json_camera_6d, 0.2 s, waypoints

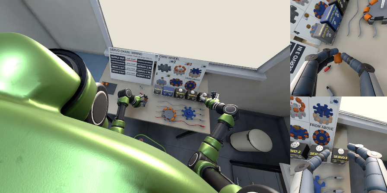R 476 -14 833, 24 -49 84, 95 -4 -30, 43, tips 0 -30 145, 12 29 147, -12 29 147. L 7 25 937, 63 -14 76, 8 99 11, 9, tips 0 13 144, 12 -9 144, -12 -17 147. Base. Camera 939, 0 -44 -90
{"right": {"position": [0.476, -0.014, 0.833], "rotation": [-0.179, -0.870, -0.460, 0.953, -0.038, -0.299], "gripper": 0.043, "thumb": [0.000, -0.030, 0.145], "index": [0.012, 0.029, 0.147], "middle": [-0.012, 0.029, 0.147]}, "left": {"position": [0.007, 0.025, 0.937], "rotation": [0.773, 0.010, -0.635, 0.080, 0.990, 0.113], "gripper": 0.009, "thumb": [0.000, 0.013, 0.144], "index": [0.012, -0.009, 0.144], "middle": [-0.012, -0.017, 0.147]}, "base": [0.000, 0.000, 0.000]}

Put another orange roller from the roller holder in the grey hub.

{"right": {"position": [0.476, -0.014, 0.833], "rotation": [-0.180, -0.869, -0.460, 0.954, -0.039, -0.299], "gripper": 0.043, "thumb": [0.000, -0.030, 0.145], "index": [0.012, 0.029, 0.147], "middle": [-0.012, 0.029, 0.147]}, "left": {"position": [0.076, 0.072, 0.914], "rotation": [0.700, 0.173, -0.693, -0.122, 0.985, 0.123], "gripper": 0.000, "thumb": [0.000, 0.008, 0.143], "index": [0.012, -0.009, 0.144], "middle": [-0.012, -0.006, 0.143]}, "base": [0.000, 0.000, 0.000]}
